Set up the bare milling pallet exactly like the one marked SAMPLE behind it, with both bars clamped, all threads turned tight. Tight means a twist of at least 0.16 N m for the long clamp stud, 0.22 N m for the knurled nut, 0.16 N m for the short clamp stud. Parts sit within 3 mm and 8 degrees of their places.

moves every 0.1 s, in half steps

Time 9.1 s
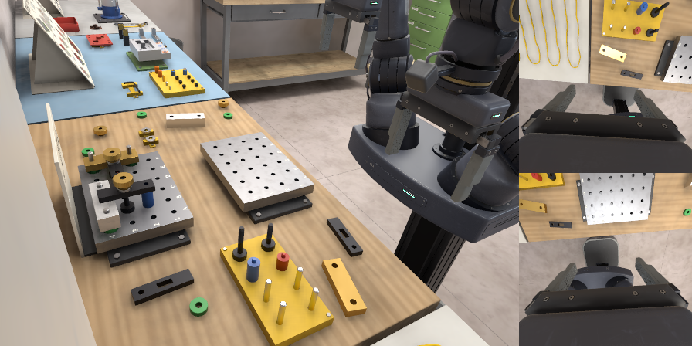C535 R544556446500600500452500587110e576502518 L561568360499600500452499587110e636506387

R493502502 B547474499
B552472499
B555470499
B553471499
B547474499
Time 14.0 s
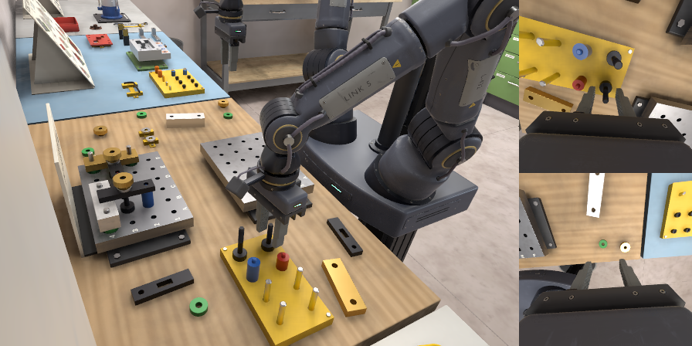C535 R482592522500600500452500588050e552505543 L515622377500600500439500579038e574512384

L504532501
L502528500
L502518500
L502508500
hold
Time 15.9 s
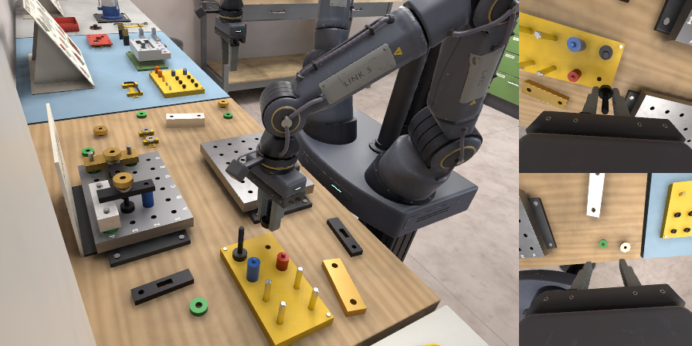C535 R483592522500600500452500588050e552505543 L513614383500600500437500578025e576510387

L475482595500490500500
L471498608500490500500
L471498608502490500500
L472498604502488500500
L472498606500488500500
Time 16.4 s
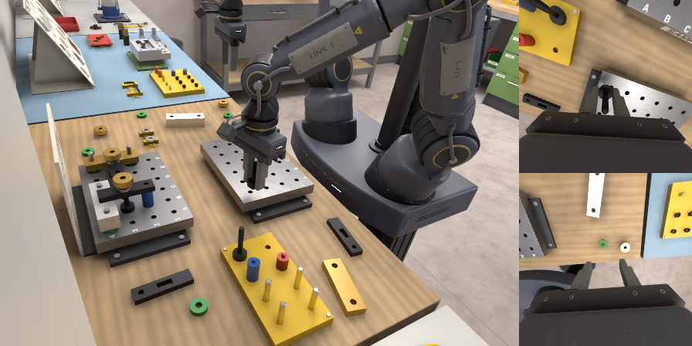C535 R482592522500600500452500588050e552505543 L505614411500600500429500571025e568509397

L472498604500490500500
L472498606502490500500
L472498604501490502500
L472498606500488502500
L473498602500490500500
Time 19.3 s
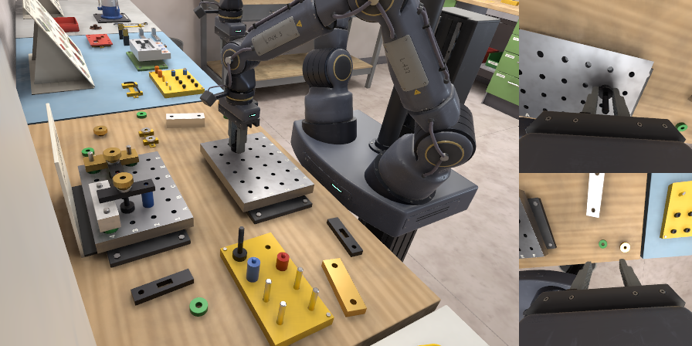C535 R482592522500600500452500588050e552505543 L494619451500600500449500586025e549516417

L502502499500612500500
L500502498500610498500
L500502498500610498500
L500502498500610500500
L500502500500614500500
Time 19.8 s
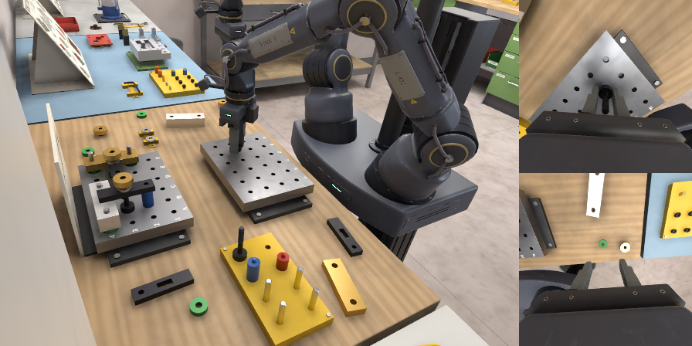C535 R482592522500600500452500588050e552505543 L494619451501600500544500590025e546520409

L500500500500610500500
L500500500500610500500
L500500500500610500500
L500500500502610500500e486526466
L502500500502610500500
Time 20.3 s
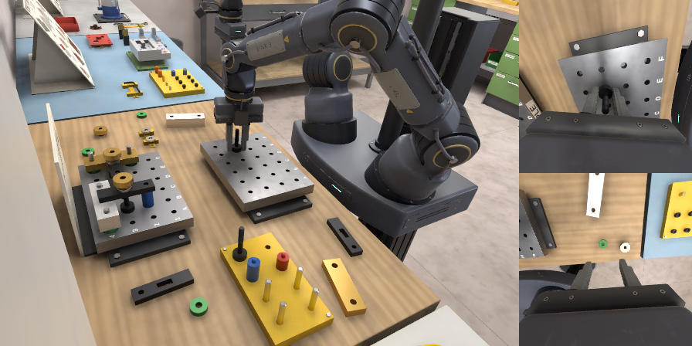C535 R482592522500600500452500588050e552505543 L494619451500600499599500512025e543525401

L502500500500612500500
L502500500500610500500
L502500500500610500500
L502500500500610500500
L502500500500608500500e486532474
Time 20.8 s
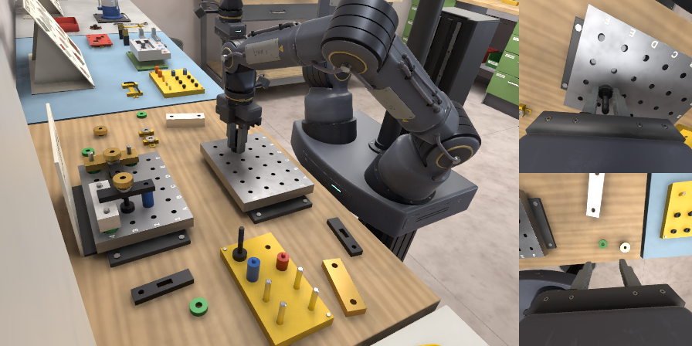C535 R482592522500600500452500588050e552505543 L494619451499600499565500424025e540531394

L502500500500610500500
L502500500500610498500
L502500500500608498500
L502500500500602500500
L502500499500566500500
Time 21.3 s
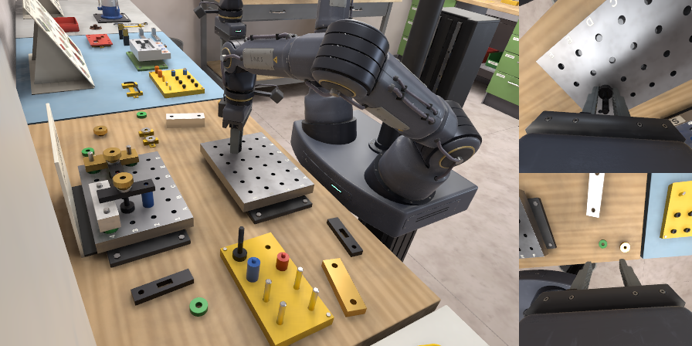C535 R482592522500600500452500588050e552505543 L494619451499600500477500403025e537539389

hold
hold
L502500499500500500500
L502500499500500500510
L502500499500500500508
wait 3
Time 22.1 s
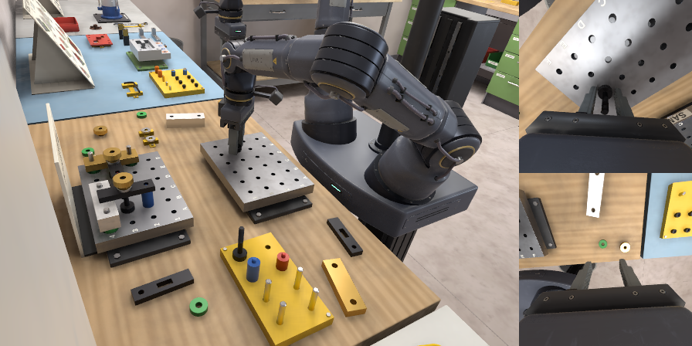C535 R482592522500600500452500588050e552505543 L494620451500600500472500404033e537539389

hold
L502498500500494500500
L502498500500458500500e501494504
L502498500500418500500
L502498499500398502500
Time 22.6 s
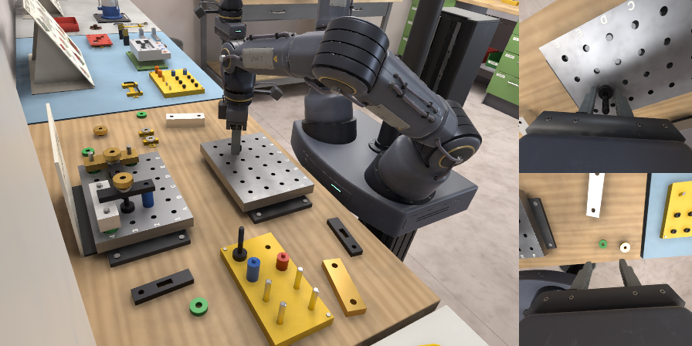C535 R482592522500600500452500588050e552505543 L494620451500600500510500401033e537538390

L502498499500394502500
L504498499500392500500
L502498499500392500500e508480518
L502500500500394500500
L502500499500392500500
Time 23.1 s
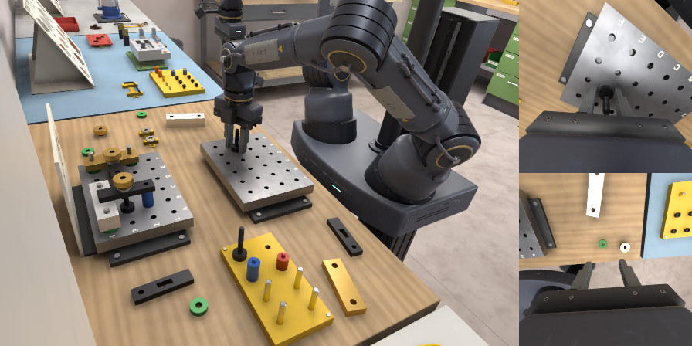C535 R482592522500600500452500588050e552505543 L494620451500600499588500452033e540531395

L504498499500392500500
L502498499500392500500
L502498500500394502500
L502498500500394502500
L504498501500392500500
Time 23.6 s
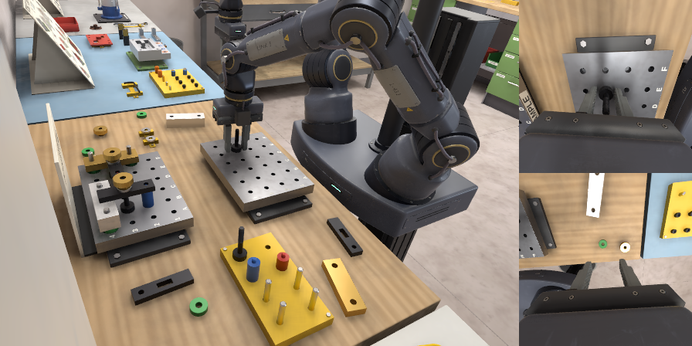C535 R482592522500600500452500588050e552505543 L494620451500600499589500546033e543524403

L504500499502396500500
L502500499502396500500e511486521
L502498499500394500500
L502498499500392500500
L502498500500396500500
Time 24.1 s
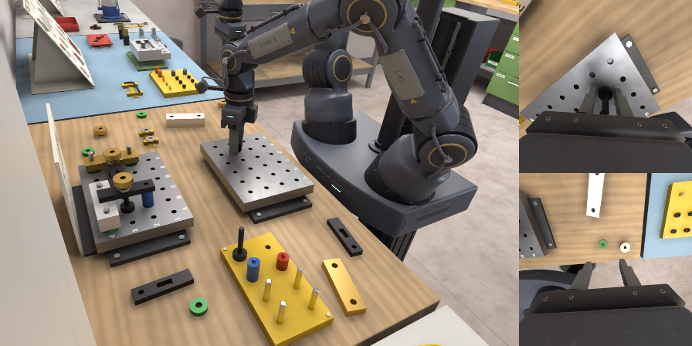C535 R482592522500600500452500588050e552505543 L494620451500600500514500599033e546520410

L502498499500394500500
L502498499500392502500
L504498499500396502500
L504500501500394500500
L502500499500394500500e507492531
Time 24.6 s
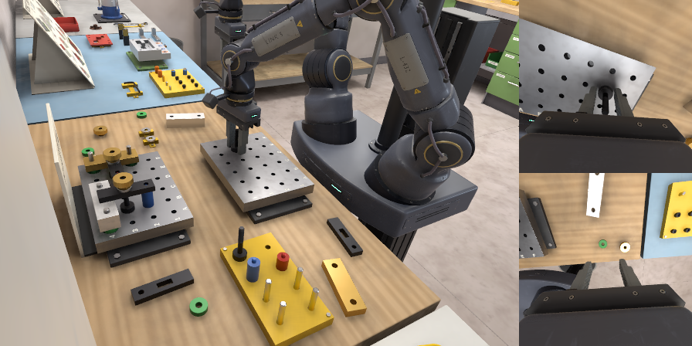C535 R482592522500600500452500588050e552505543 L494620451500600500427500568033e550516419

L502500499500394500500
L502498499500392500500
L504498501500396500500
L502498500500392502500
L502498499500400502500
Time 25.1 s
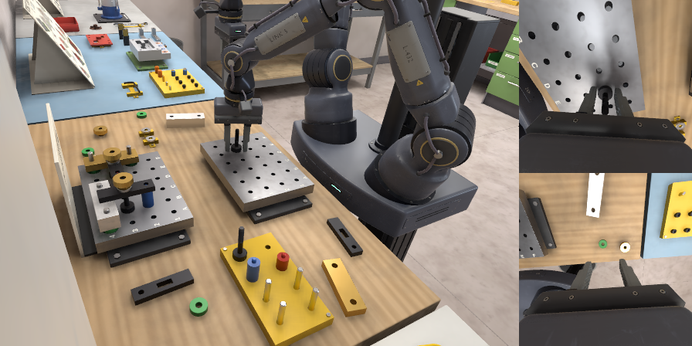C535 R482592522500600500452500588050e552505543 L494620451500600500401500487033e553514428

L502498499500436500500
hold
hold
L502498499500500502467
hold
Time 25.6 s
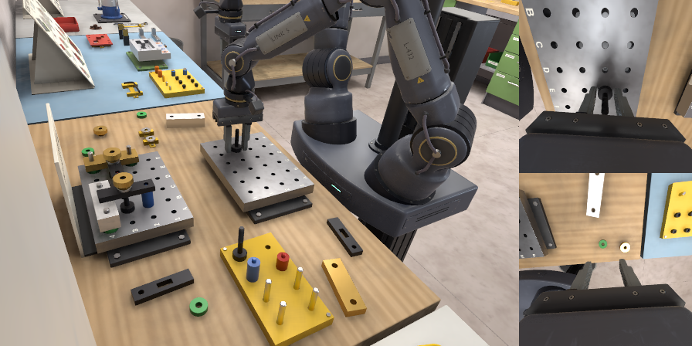C535 R482592522500600500452500588050e552505543 L494620451500600500409500459033e554514431

hold
hold
L502500500
hold
L502500500500508500500
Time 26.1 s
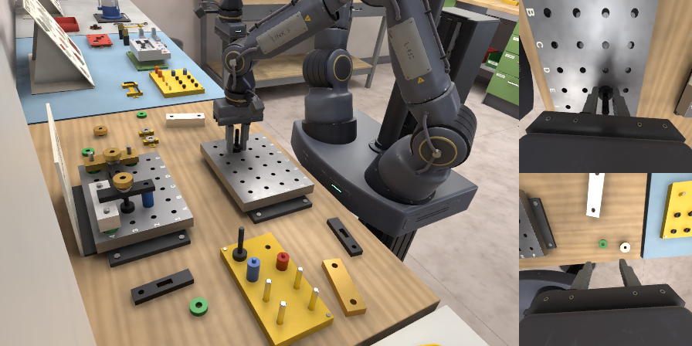C535 R482592522500600500452500588050e552505543 L494620451500600500408500460025e554514431

L502500500500546500500
L502500500500586500500
L502500500500608500500
L502500500500614500500
L502500500500616500500e483510453
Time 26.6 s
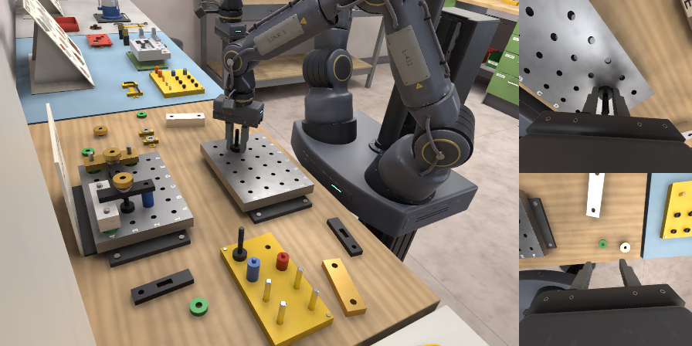C535 R482592522500600500452500588050e552505543 L494620451500600500408500539025e552515424

L502500500500614500500
L502500500500610498500
L502500500500610500500
L502500500500614500500
L502500500500612500500
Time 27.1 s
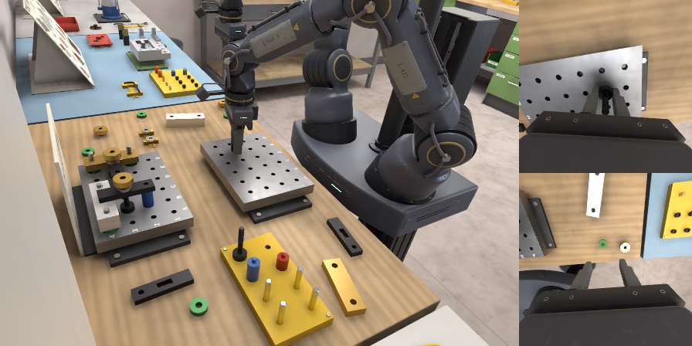C535 R482592522500600500452500588050e552505543 L494620451500600500485500599025e548518414

L502500499500612500500
L502500499500612500500
L502500499500612500500
L502500499500610500500
L502500499500612500500e484526465
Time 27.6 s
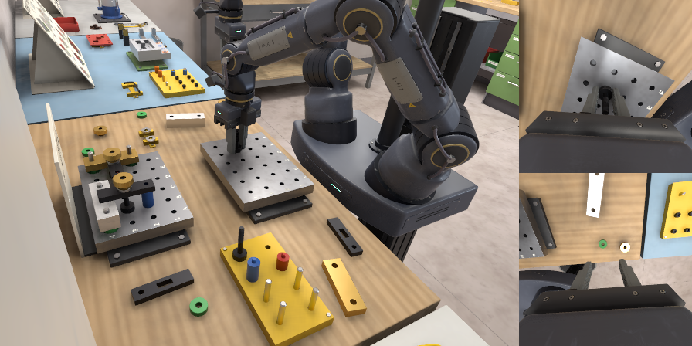C535 R482592522500600500452500588050e552505543 L494620451500600500575500566025e545522405

L502500499500612500500
L502500499500612500500
L502500499500610500500
L502500499500610500500
L502500499500610500500
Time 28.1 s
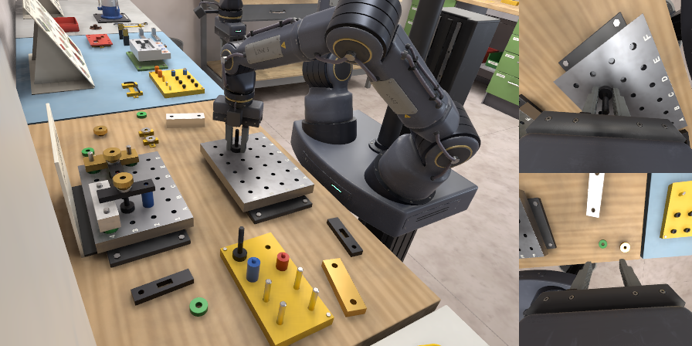C535 R482592522500600500452500588050e552505543 L494620451500600500596500472025e541528398

L502500499500614500500
L500500498500612500500e486532474
L500500498500612500500
L500500498500612500500
L500500498500614502500
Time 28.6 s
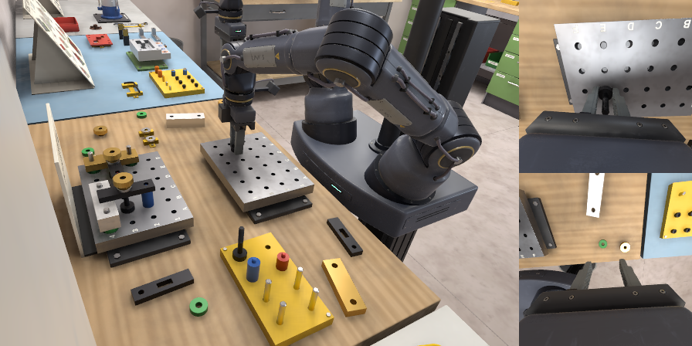C535 R482592522500600500452500588050e552505543 L494620451500600500526500403025e538536391

L500500500500614502500e486532480
L500500500500610500500
L500500500500604500500
L500500500500566500500
L500500500500528502500
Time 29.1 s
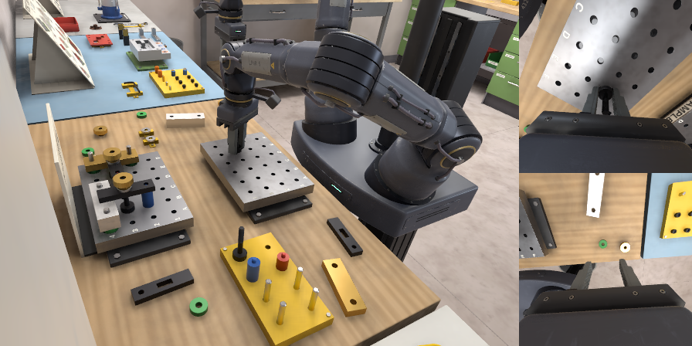C535 R482592522500600500452500588050e552505543 L494620451500600500449500414025e535542387

hold
hold
L500500500500498500510
L500500500500498500508
hold
hold
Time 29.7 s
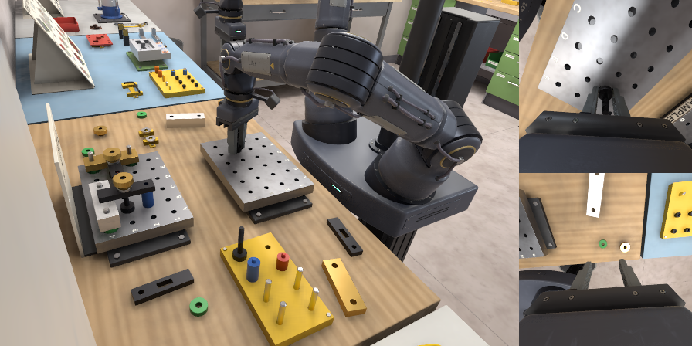C535 R482592522500600500452500588050e552505543 L494620451501600500448500414027e535543387

hold
hold
L504498499500492502500
L504498499500454502500
L504498499500414500500
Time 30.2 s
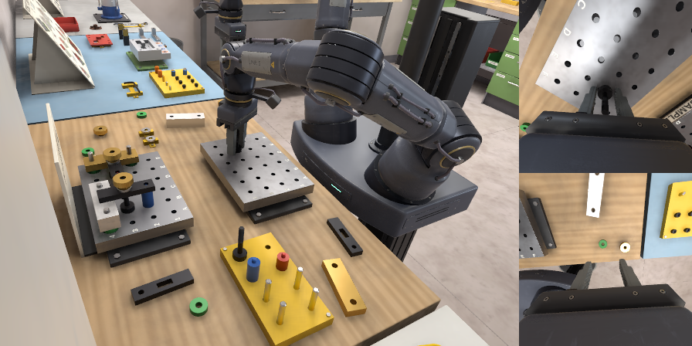C535 R482592522500600500452500588050e552505543 L494620451500600500460500408033e536541388

L502498500500394500500e507478512
L502498500500388500500
L502498499500390500500
L502498499500386502500
L502498499500386502500
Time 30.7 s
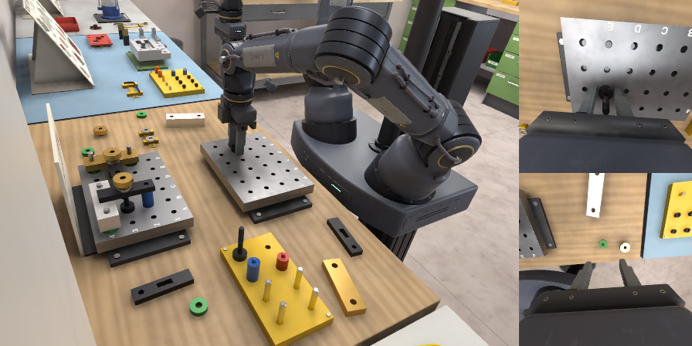C535 R482592522500600500452500588050e552505543 L494620451500600500555500416033e538534393

L504498499500388500500
L504498499502388500500e512478519
L502498500500390500500
L502500500500386500500
L502498500500390502500
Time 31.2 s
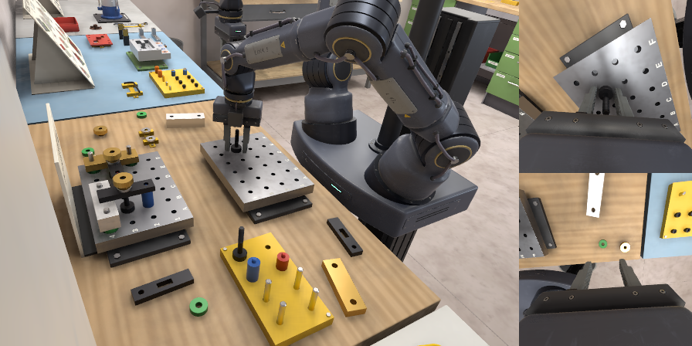C535 R482592522500600500452500588050e552505543 L494620451500600500600500501033e541528399

L504498499500386500500
L502498499500388500500
L502498499500388500500
L502498499500390500500e510484525
L502498499500390502500
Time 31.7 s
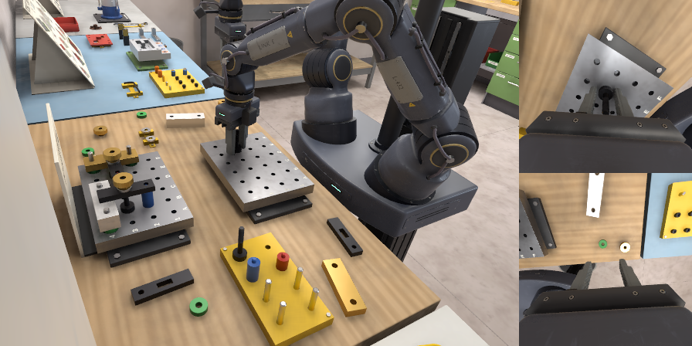C535 R482592522500600500452500588050e552505543 L494620451500600500551500586033e545522407

L502498499500390502500
L504498501500390500500
L502498500500388500500
L502498499500386500500
L502498499500388502500
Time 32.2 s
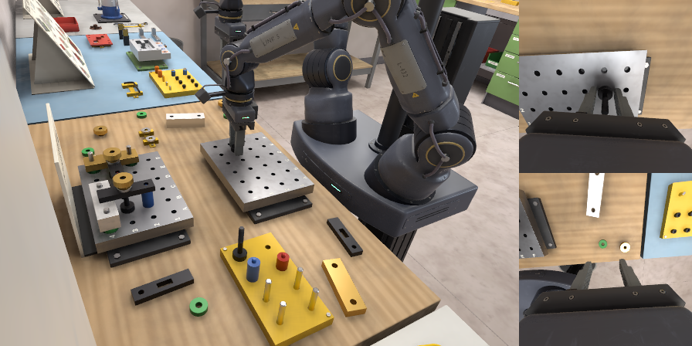C535 R482592522500600500452500588050e552505543 L494620451500600500454500589033e548517416

L502500499500388502500
L502500500500390500500
L502498499500388500500e509492531
L504498499500388500500
L504498499500388502500
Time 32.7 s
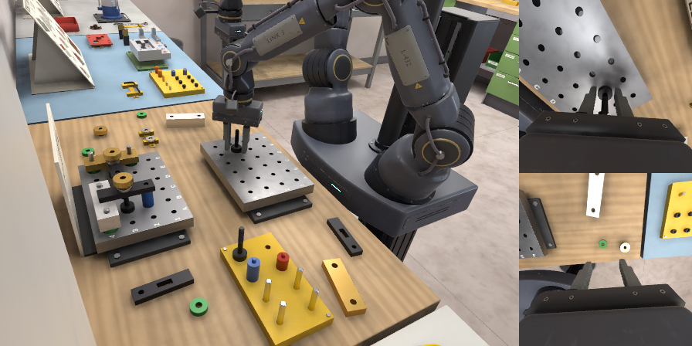C535 R482592522500600500452500588050e552505543 L494620451501600500400501508033e551515425

L502500500500396502500
L502498500500434502500
hold
hold
L502500499500500500467
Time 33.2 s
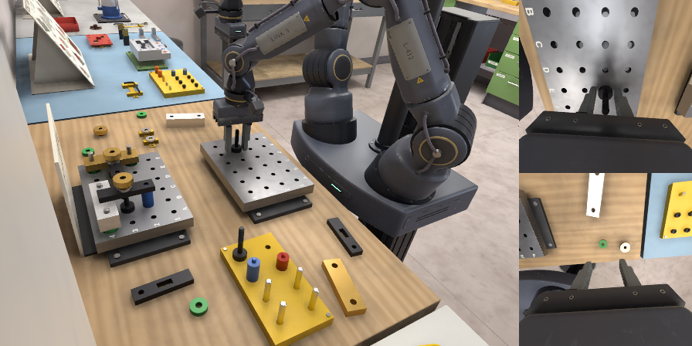C535 R482592522500600500452500588050e552505543 L494620451500600500408500460033e553514431

hold
hold
L502498499
L502498499500508500500
L502498499500546500500
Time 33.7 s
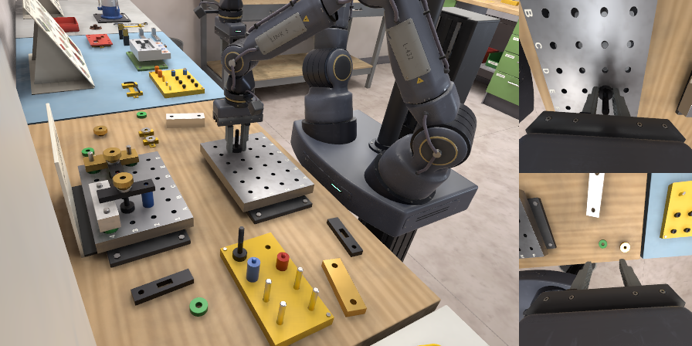C535 R482592522500600500452500588050e552505543 L494620451500600500406500465025e553514431

L502498499500586500500
L502498499500606500500
L502498499500612500500
L502498499500612498500
L502498499500612498500
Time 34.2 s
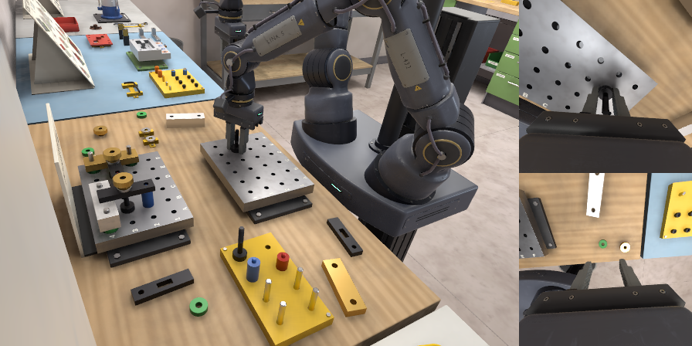C535 R482592522500600500452500588050e552505543 L494620451500600500418500557025e550515422

L502498499500610500500
L502498499500612500500e484516457
L502498499500610498500
L500498498500612498500
L500498500500612500500
